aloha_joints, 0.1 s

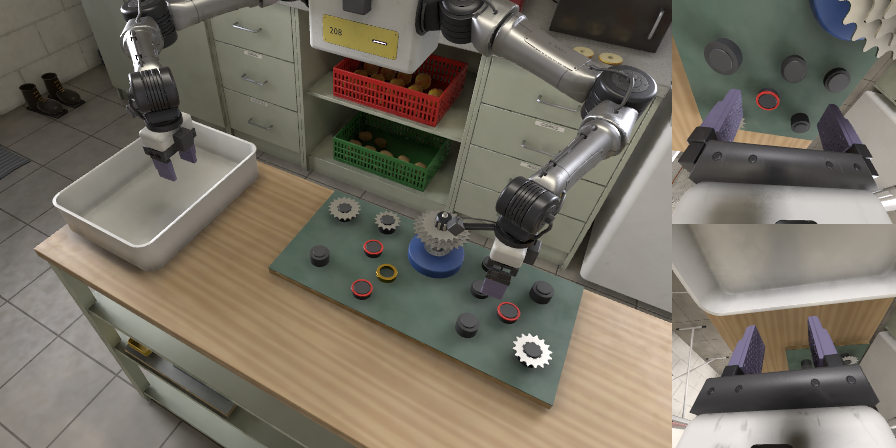R joints 84 29 -84 83 84 -93 -41, 602 -151 192, 0 0 -100, -100 -6 0, 55. L joints 60 75 -69 95 82 -82 -67, 468 511 109, 0 -1 -100, -100 -7 0, 94. Torso joints 331. Base. Camera 1103 520 813, -60 -35 -72, -50 87 0
[1.044, 1.308, -1.211, 1.656, 1.433, -1.431, -1.173, 1.00, 1.468, 0.512, -1.464, 1.440, 1.472, -1.615, -0.709, 0.59, 0.331, 0.000, 0.000, 0.000]

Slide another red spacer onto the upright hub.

[1.011, 1.270, -1.225, 1.507, 1.423, -1.369, -1.326, 1.00, 1.467, 0.512, -1.465, 1.441, 1.472, -1.615, -0.709, 0.59, 0.331, 0.000, 0.000, 0.000]
